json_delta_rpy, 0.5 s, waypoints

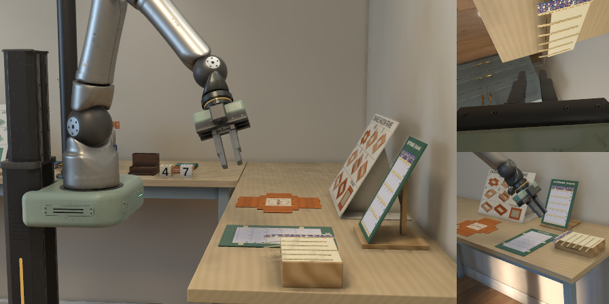R 435 -298 1012, 25 -51 -82, 96 3 28, 20. Camera 545 -1537 1178, -9 99 -12, 100 9 0

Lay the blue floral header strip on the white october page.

{"arm": {"position": {"x": 10.2, "y": 8.4, "z": -57.2}, "rotation": {"roll": 14.7, "pitch": -29.4, "yaw": 8.7}}}
